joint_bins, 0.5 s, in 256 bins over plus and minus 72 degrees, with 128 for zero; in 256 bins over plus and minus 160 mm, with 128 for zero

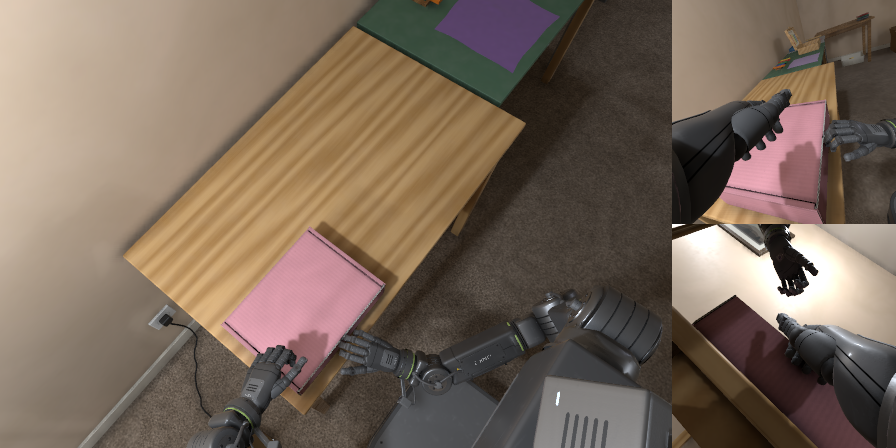R joints -2 23 -62 95 -113 -48 117, 395 9 24, 87 26 -42, 36 25 90, 0, tips 54 80 67, 19 68 88, 4 70 94, -11 66 89, -27 57 76. L joints 58 64 -70 114 -67 45 158, 426 130 180, -23 -38 -90, -52 83 -21, 0, tips 54 -80 67, 20 -68 88, 4 -71 93, -11 -66 88, -27 -58 77. Torso joints 714. Base. Camera 275 125 1116, 27 -29 -92, -78 -62 -4

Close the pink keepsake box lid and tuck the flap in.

131 127 129 126 129 130 129 2 128 128 128 128 128 128 127 129 128 128 128 128 128 128 128 127 133 131 126 136 132 122 0 128 128 128 128 128 128 128 128 128 128 128 128 128 128 128 128 128 128 128
